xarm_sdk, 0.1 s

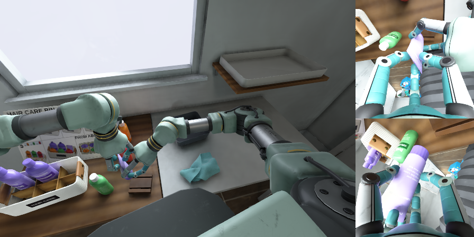R 403 52 174, -6 78 -62, -99 -12 -5, 38, tips 0 -42 149, 14 13 147, -14 13 147. L 413 62 250, 1 8 -100, 12 -99 -8, 22, tips 0 19 147, 16 -10 147, -16 -10 147. Base. Head -23 46. Camera 101 -32 723, 64 -27 -72, -39 -92 0
right.set_servo_cartesian([403.4, 52.3, 173.8, -175.4, 51.3, -79.4])
right.set_gripper_position(225)
right.move_thumb(0.0, -42.2, 148.9)
right.move_index(13.6, 13.2, 147.0)
right.move_middle(-14.0, 13.2, 147.0)
left.set_servo_cartesian([412.9, 61.8, 250.3, -175.6, -0.9, 7.1])
left.set_gripper_position(131)
left.move_thumb(0.0, 19.2, 146.8)
left.move_index(16.4, -9.5, 147.0)
left.move_middle(-16.1, -9.5, 146.9)
base.move(0.0, 0.0, 0.0)
head.move(-22.9, 45.8)

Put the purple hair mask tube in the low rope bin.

right.set_servo_cartesian([403.4, 52.2, 174.1, -175.3, 51.3, -79.3])
right.set_gripper_position(138)
right.move_thumb(0.0, -14.6, 141.1)
right.move_index(9.2, -3.4, 141.8)
right.move_middle(-7.6, -4.8, 140.3)
left.set_servo_cartesian([412.8, 61.8, 250.4, -175.6, -0.9, 7.1])
left.set_gripper_position(72)
left.move_thumb(0.0, 14.1, 146.7)
left.move_index(11.5, -6.6, 147.0)
left.move_middle(-11.1, -6.5, 146.9)
base.move(0.0, 0.2, 0.0)
